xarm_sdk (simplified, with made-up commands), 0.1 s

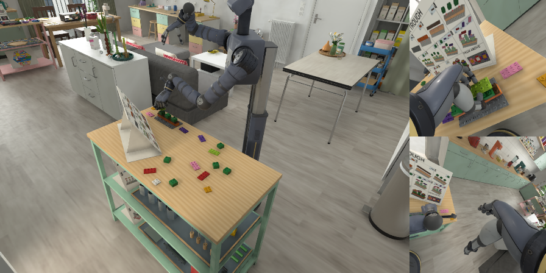R 461 -168 464, 0 0 -100, 100 0 0, 96, tips 15 -12 123, 21 106 124, 4 106 125, -13 107 122, -28 104 102. L 552 -4 72, 0 0 -100, -75 -67 0, 16, tips 17 -25 107, 17 -67 108, 7 -45 62, -10 -43 56, -22 -42 51. Base. Camera 403 1501 893, -8 -82 -57, -100 8 3
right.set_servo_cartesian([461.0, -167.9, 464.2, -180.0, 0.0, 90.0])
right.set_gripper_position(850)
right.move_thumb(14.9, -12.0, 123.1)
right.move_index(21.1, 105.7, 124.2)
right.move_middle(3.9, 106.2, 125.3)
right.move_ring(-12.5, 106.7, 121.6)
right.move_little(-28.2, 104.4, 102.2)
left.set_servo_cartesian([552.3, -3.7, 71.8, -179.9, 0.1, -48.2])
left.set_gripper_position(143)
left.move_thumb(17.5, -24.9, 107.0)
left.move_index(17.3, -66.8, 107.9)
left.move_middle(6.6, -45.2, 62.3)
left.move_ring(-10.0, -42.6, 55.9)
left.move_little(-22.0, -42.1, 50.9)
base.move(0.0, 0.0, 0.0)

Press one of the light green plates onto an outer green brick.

right.set_servo_cartesian([460.8, -167.3, 464.2, -180.0, 0.0, 90.0])
right.move_thumb(14.9, -11.9, 123.1)
left.set_servo_cartesian([551.6, -10.2, 62.4, -180.2, 0.0, -48.2])
left.set_gripper_position(5)
left.move_thumb(17.8, -34.8, 102.9)
left.move_index(19.3, -55.6, 102.7)
left.move_middle(6.6, -44.4, 62.9)
left.move_ring(-10.2, -42.8, 55.7)
left.move_little(-21.5, -41.7, 51.2)
